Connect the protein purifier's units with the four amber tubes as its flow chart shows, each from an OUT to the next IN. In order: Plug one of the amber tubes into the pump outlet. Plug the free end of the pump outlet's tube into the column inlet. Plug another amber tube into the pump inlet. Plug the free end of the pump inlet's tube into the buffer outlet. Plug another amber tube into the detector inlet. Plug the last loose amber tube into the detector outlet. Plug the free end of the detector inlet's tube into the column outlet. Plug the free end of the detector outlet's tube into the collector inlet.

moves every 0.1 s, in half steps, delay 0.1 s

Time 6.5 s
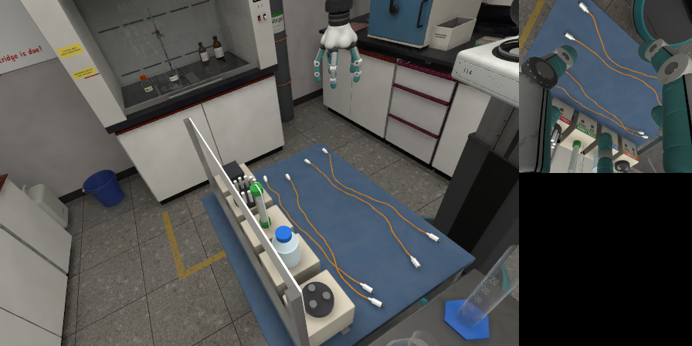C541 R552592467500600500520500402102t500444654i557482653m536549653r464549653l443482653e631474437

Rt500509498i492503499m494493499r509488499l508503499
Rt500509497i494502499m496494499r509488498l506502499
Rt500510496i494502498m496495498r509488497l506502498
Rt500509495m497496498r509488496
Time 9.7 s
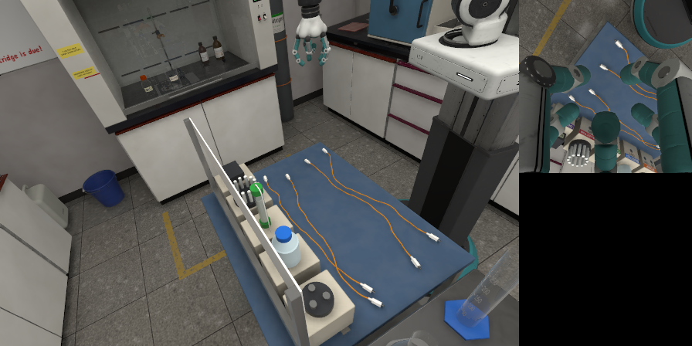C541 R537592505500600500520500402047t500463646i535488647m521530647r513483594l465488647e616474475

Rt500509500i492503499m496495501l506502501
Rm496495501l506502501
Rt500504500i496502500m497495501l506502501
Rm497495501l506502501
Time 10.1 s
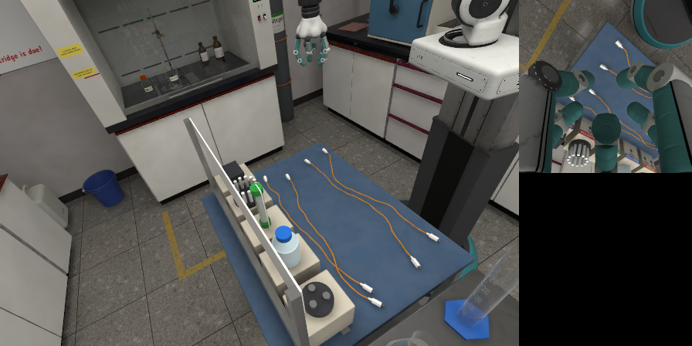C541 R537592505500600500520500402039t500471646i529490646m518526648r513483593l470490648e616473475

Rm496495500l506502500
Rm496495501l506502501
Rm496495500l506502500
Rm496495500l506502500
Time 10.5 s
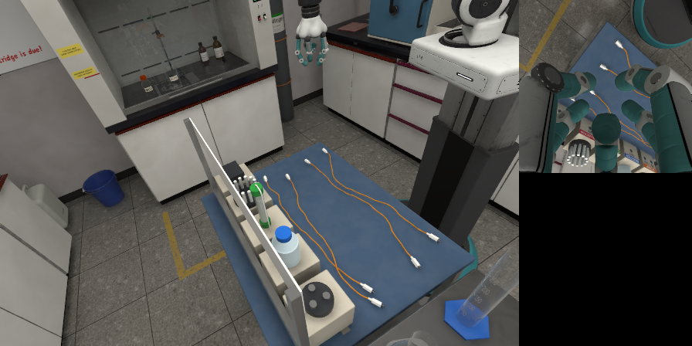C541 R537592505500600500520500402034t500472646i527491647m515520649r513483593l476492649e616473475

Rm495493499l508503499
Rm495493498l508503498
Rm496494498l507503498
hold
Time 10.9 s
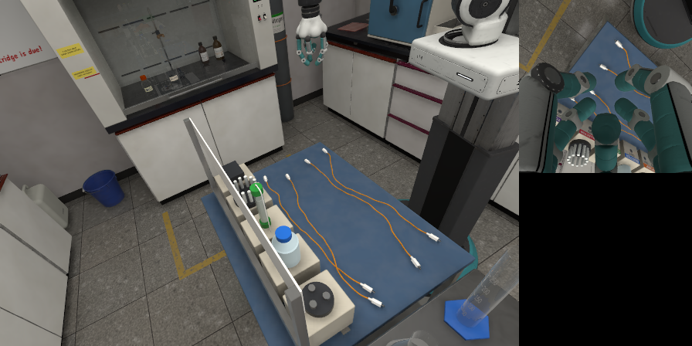C541 R537592505500600500520500402028t500472646i527491647m510514648r513483593l484495648e616473475

R502500499
R503510478499496496500
R504522448496494493500
R503530427493504492500
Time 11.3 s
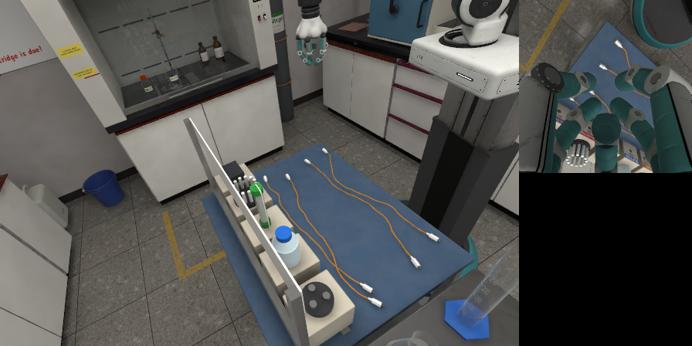C541 R537593503501600500521499402025t500472646i527491647m507510647r513483593l488496647e616474475

R504534418489520491500
R506536416488528489500
R504536418487532487500
R504536418487532485500
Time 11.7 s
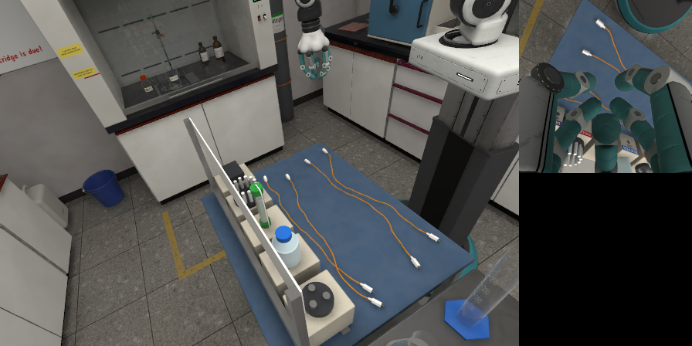C541 R538601486508599493510492401025t500472646i527491647m507510647r513483593l488496647e611475472

R504536418489532485500
R504536418491532484500
R504536418491534484500
R504536417492532482500
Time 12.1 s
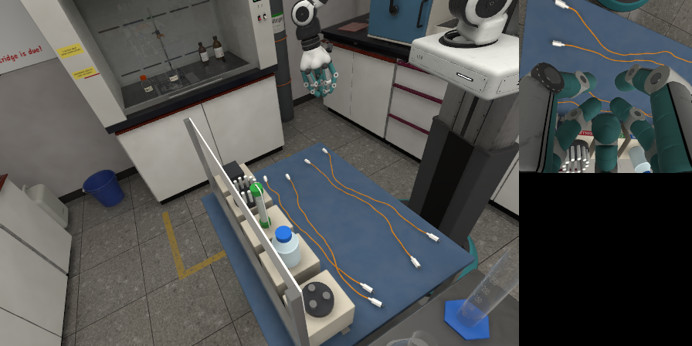C541 R538609467516597482484485402025t500472646i527491647m507510647r513483593l488496647e603479469

R504536417494532481500
R504536417496532480500
R504536418496530480500
R504536418496530480500
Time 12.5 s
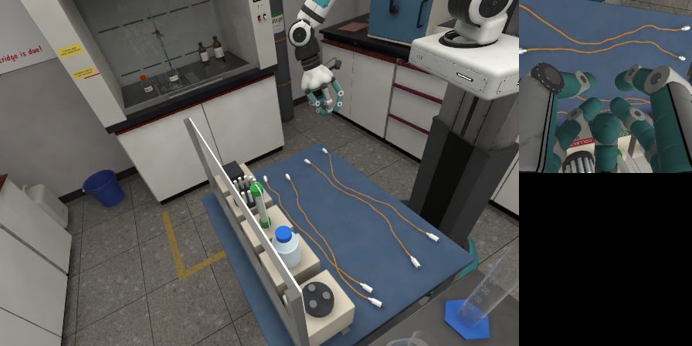C541 R539617448525593473459485410025t500472646i527491647m507510647r513483593l488496647e594485464

R504536417497530480500
R504536417499530479500
R506536416501530478500
R506536416501530478500
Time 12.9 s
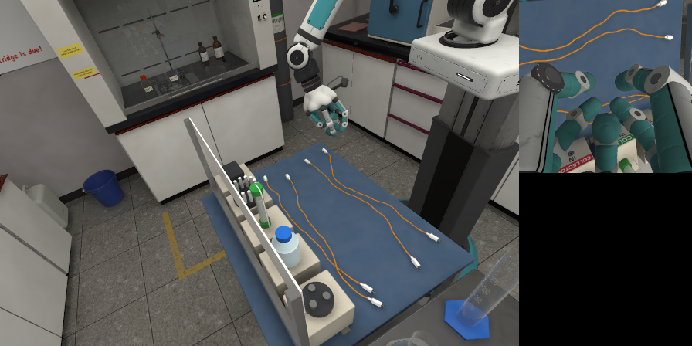C541 R540625430532588466438493422025t500472646i527491647m507510647r513483593l488496647e585492458

R504536417501530478500
R504538417501530478500
R503538415503530478500
R503536415503530478500
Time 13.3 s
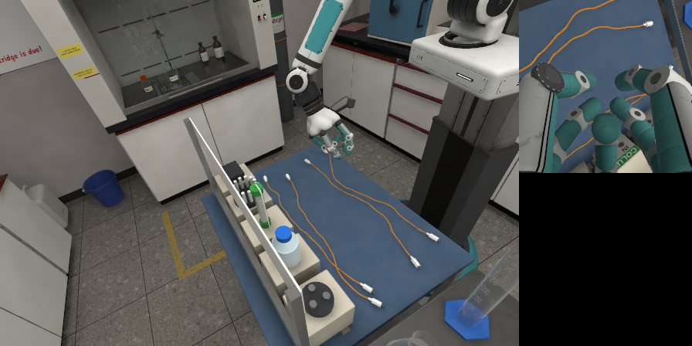C541 R541634410539583460422506438025t500472646i527491647m507510647r513483593l488496647e578501449

R504536417504530480500
R504536417506530479500
R503538415505530477500
R503538415503530478500
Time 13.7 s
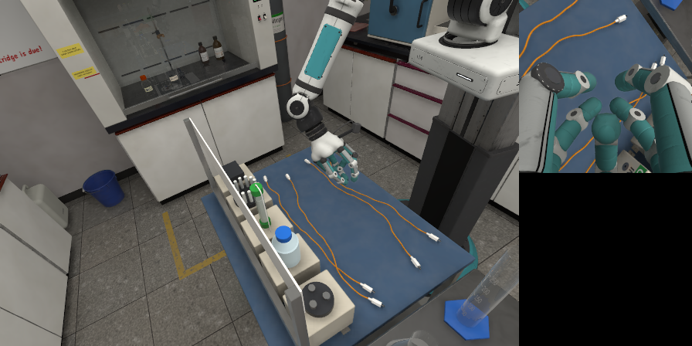C541 R541642391543578455413523457025t500472646i527491647m507510647r513483593l488496647e574512439

R503538415503528478500
R503536415505528477500
R505538414505530477500
R504538412503530478500
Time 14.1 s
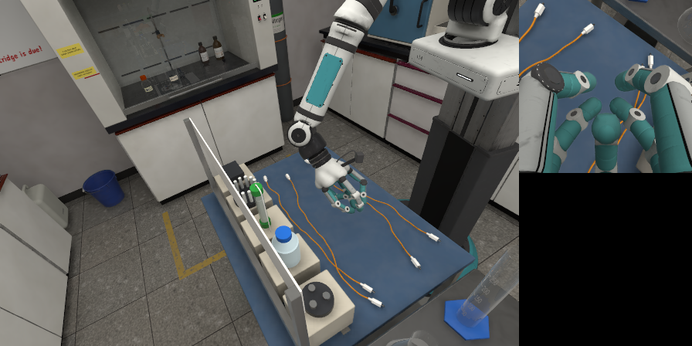C541 R542651371546573449411540478025t500472646i527491647m507510647r513483593l488496647e571524430

R503538413503528478500
R501540413503528478500
R503542413503528476500
R502548417501528478500
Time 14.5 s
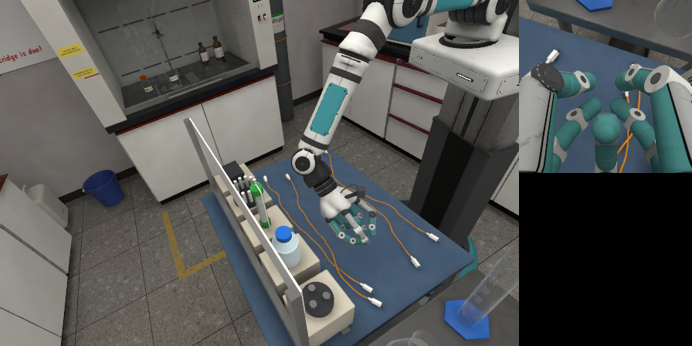C541 R543659351547567442417556498025t500472646i527491647m507510647r513483593l488496647e571539421

R500554424500524481500
R496560438497516491500
R493562454494506502500
R491554473494500506500
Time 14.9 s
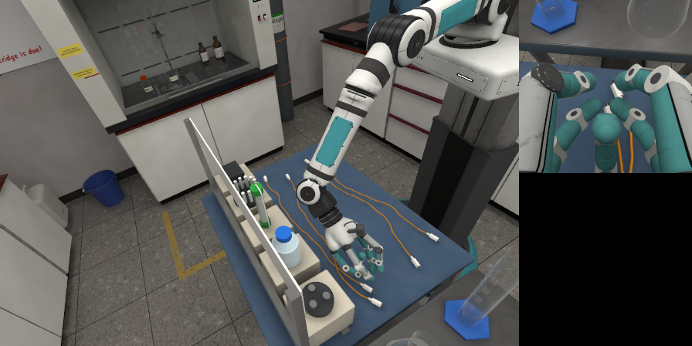C541 R543671334546561435427567511025t500472646i527491647m507510647r513483593l488496647e572559414

R492542490494500506500
R496524499496500506500
R499508503
hold
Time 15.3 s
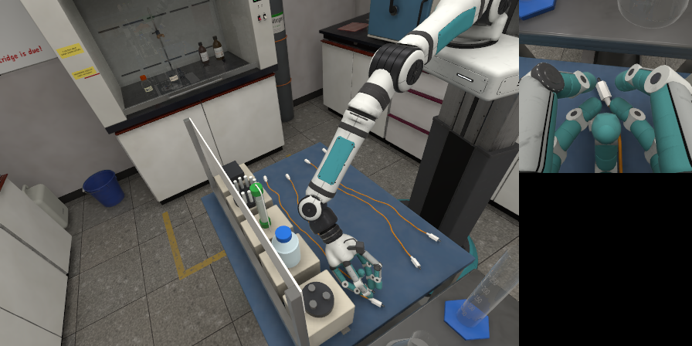C541 R541681330544560433425565509025t500472646i527491647m507510647r513483593l488496647e574572414

hold
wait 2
R501496504
hold
R501496504
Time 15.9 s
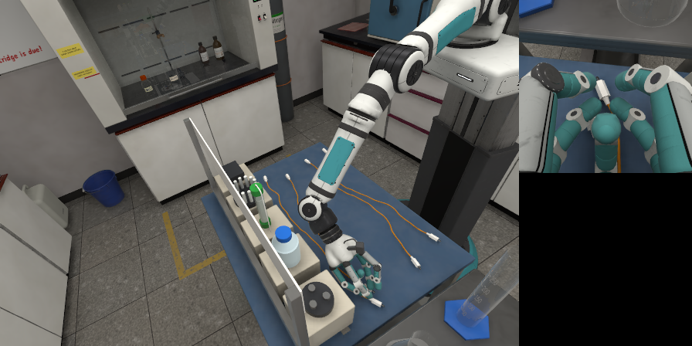C541 R541681330543560433424565509025t500472646i527491647m507510647r513483593l488496647e574572414

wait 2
Rm504505500l494498500
hold
Rm503504500
hold
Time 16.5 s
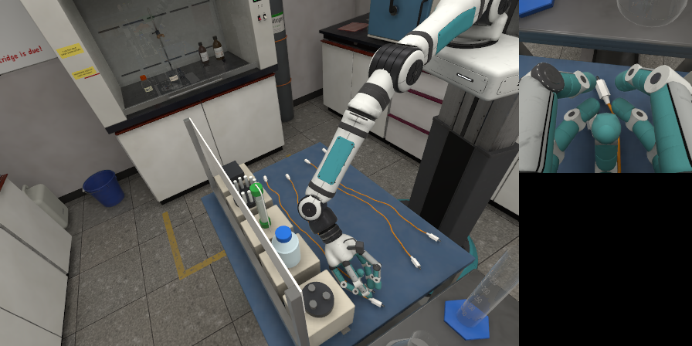C541 R541681330543560433424565509028t500472646i527491647m509513647r513483593l485495647e574572414

hold
hold
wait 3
R511506490500498500500
R522516478500496500500
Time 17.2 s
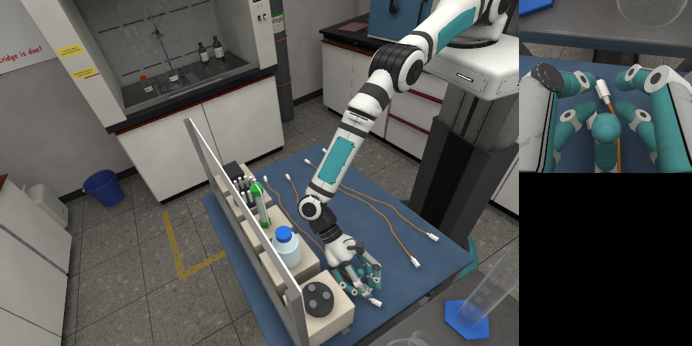C541 R541681330543560433424565509029t500472646i527491647m511515647r513483593l482495647e574572414

R526524477
R519524481
R513520489500500500500
R508514497
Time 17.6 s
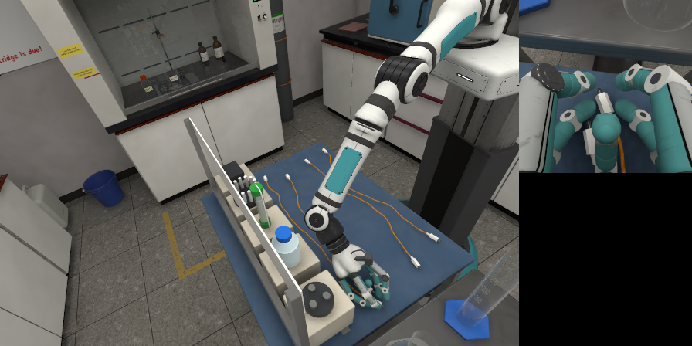C541 R546687325545560434424565507029t500472646i527491647m511515647r513483593l482495647e578580413

hold
hold
hold
Rm497496500l504501500
hold
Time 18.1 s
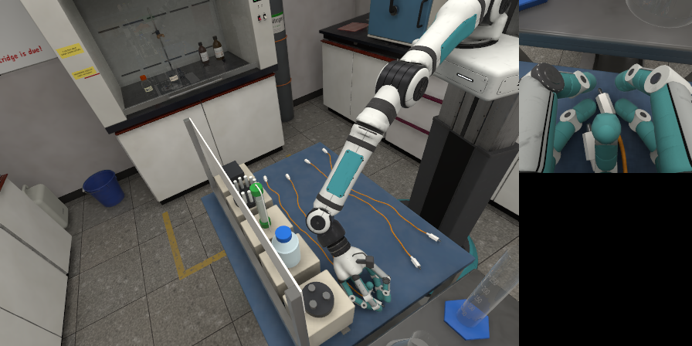C541 R546688325545560434424565507029t500472646i527491647m511514647r513483593l483494647e579583413

Rl504501500
Rm497496500l504501500
Rl504502500
Rm497497500
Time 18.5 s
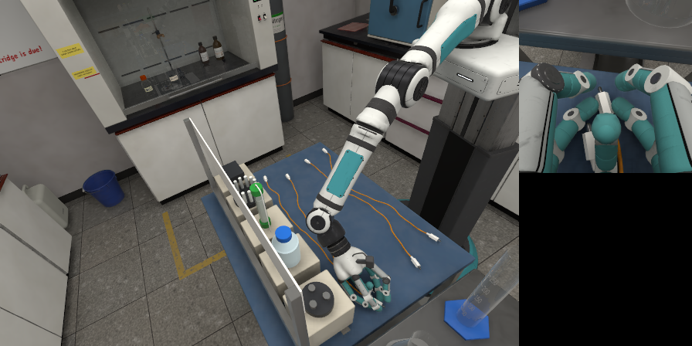C541 R546688325545560434424565507026t500472646i527491647m508511648r513483593l486495648e579583413

Rm496497499l504503500
Rm495496498l504504499
Rm493494496l505505498
Rm493494495l508507495
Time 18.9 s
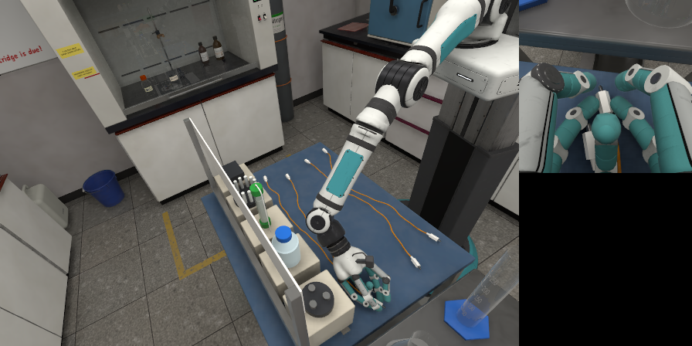C541 R546688325545560434424565507026t500472646i527491647m508510649r513483593l487495649e579583413

hold
hold
R503488501
R503478501
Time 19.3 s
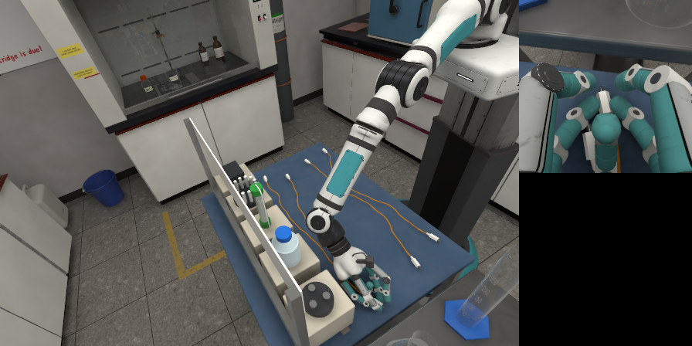C541 R546688325545560434424565507025t500472646i527491647m508509648r513483593l487496649e579583413

R501470502
R501470504m502502501l500497500
R501478504
R503490503m502502501
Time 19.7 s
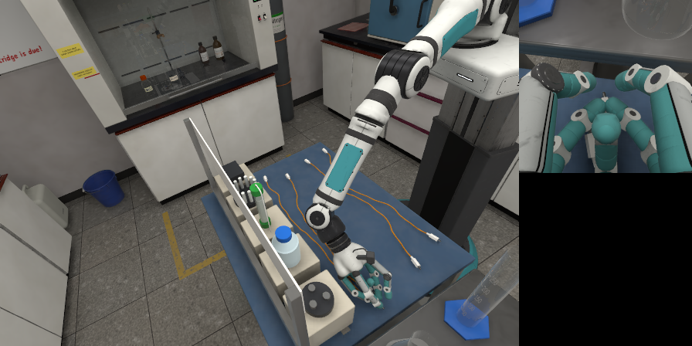C541 R546683324545560434424565508022t500472646i527491647m505507646r513483593l492499646e577575411

hold
Rl499500500
Rm503504500l496499500
hold
Rl496499500
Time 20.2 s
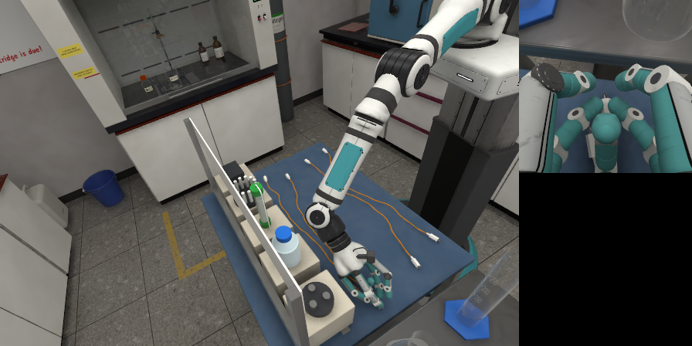C541 R546682325545560434424565507025t500472646i527491647m507509646r513483593l490496646e577574411

Rm503504500l496499500
Rl496499500
Rm502503500l496499500
hold
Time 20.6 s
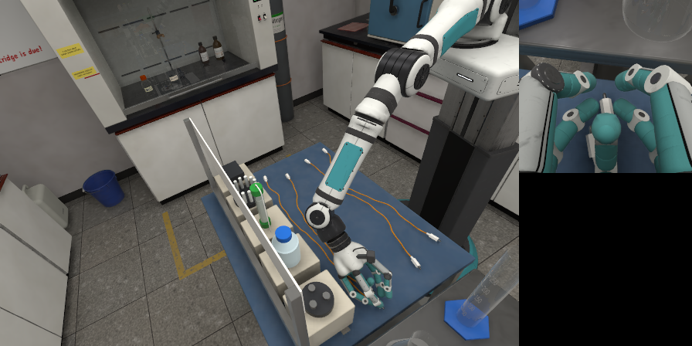C541 R546682325545560434424565507028t500472646i527491647m510514646r513483593l485495646e577574411

hold
hold
hold
R502508499
R503520497
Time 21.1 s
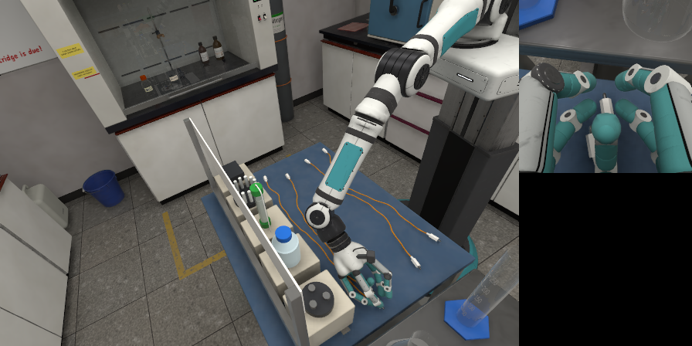C541 R546682324545560434424565507029t500472646i527491647m511515646r513483593l483494646e577574411

R504524499
R502520499501500502500
R503516501
R503510501
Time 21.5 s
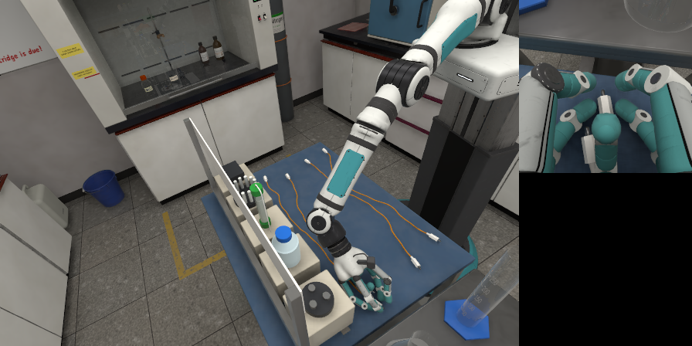C541 R546688324545561434424564508029t500472646i527491647m511515646r513483593l483495646e579582412

R503502501498500501500
Rm500502501l498501501
R503500503m499502502l497502502
Rm498503502l496502502
Rm495498500l503504500
Rl502505500
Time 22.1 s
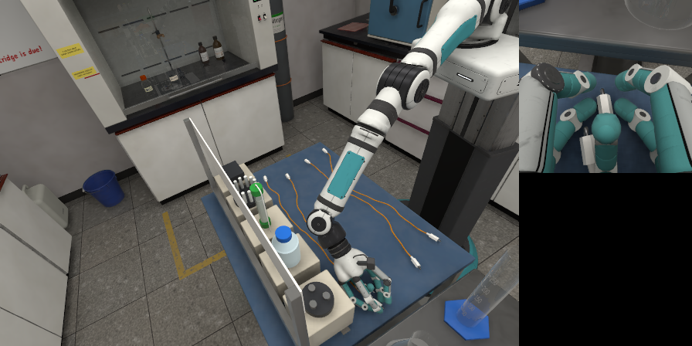C541 R546689324545560434424564507028t500472646i527491647m510513646r513483593l484494646e579584413

Rm495499500l502506500
Rm495499500l502507500
Rm494499500
hold
